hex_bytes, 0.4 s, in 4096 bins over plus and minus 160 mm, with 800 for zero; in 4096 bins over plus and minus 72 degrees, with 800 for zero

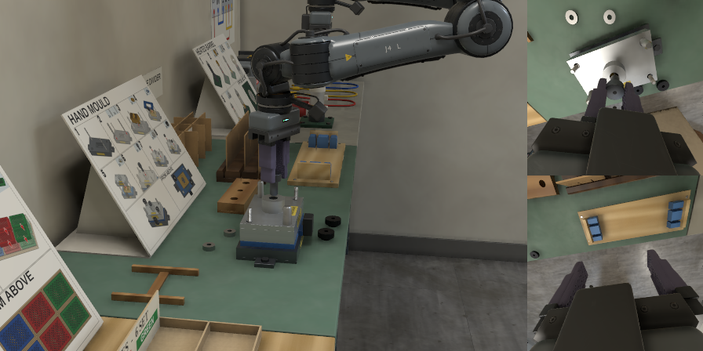R 139 253 1670, 0 100 0, 14 0 99, 94. L 22 395 1221, 0 100 1, 63 0 78, 27. Base. Camera 536, 0 31 95, 100 -1 0

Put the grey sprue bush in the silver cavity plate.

8008008008008008000007F67F0821800800800FFF800800800
